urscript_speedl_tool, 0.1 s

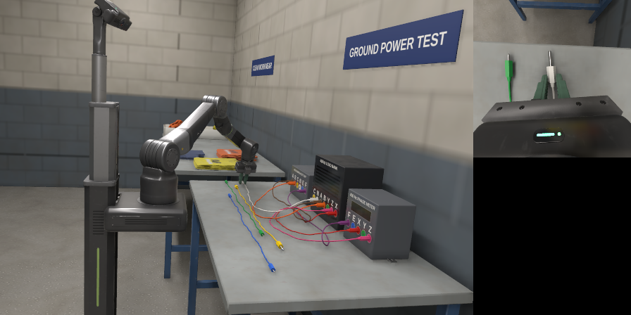R 68 515 2173, -11 94 32, 95 0 32, 17. Base. Camera 1370, 1 17 99, 100 -7 0

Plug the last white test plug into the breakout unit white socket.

speedl(in_tool([0.009, 0.002, -0.126, -0.02, 0.02, 0.03]), a=5)
rq_move(255)
set_base([0.000, 0.000, 0.00])
